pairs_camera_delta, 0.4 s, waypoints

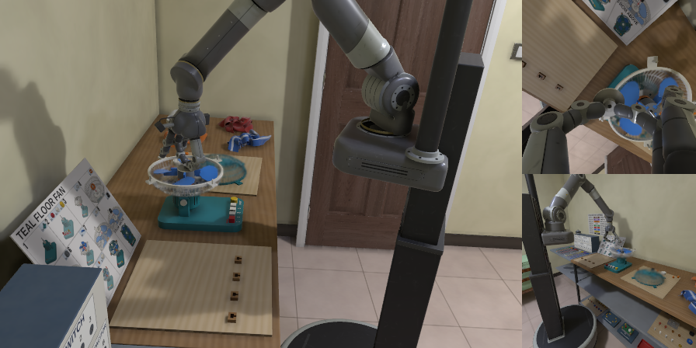R -219 -27 1333, -10 88 46, -59 -43 68, 13, tips 0 -18 158, 30 102 174, 0 18 160, -30 99 175. Base. Camera 805, 6 -91 -42

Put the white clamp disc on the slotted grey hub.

position x=-20 y=-34 z=+99 rotation rx=+0.3 ry=-6.0 rz=-2.9 grip=-12 thumb thumb_x=+0 thumb_y=+7 thumb_z=-3 index index_x=+0 index_y=+6 index_z=-4 middle middle_x=+0 middle_y=-11 middle_z=-5 ring ring_x=+0 ring_y=-4 ring_z=+1 | base forward=+0 left=+0 turn_left=+0.0
